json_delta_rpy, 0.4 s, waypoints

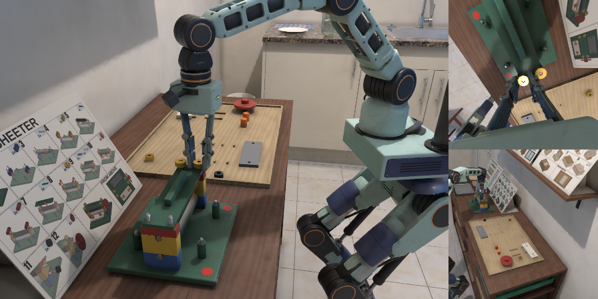R 589 240 145, 0 0 -100, 90 -43 0, 24. Base. Camera 607 1026 548, -9 -90 -44, -99 10 -1

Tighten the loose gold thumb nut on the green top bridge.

{"arm": {"position": {"x": 0.1, "y": -1.1, "z": 1.9}, "rotation": {"roll": 0.0, "pitch": 0.0, "yaw": -18.5}, "grip": 0.28}, "base": {"forward": 0.0, "left": -0.1, "turn_left": 0.0}}
